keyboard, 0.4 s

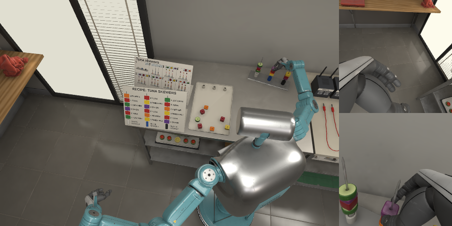R 673 1285 1145, -42 89 21, 44 0 90, 17, tips 16 24 124, 15 67 126, 6 44 66. L -367 1093 257, 41 67 62, 90 -42 -14, 36, tips 15 -21 125, 21 -72 126, 4 -72 125. Base. Camera 1433, -5 85 52, 100 6 0

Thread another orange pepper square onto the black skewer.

R> r37 z8 thumb 0 -6 0 index 0 8 -1 middle 0 0 2
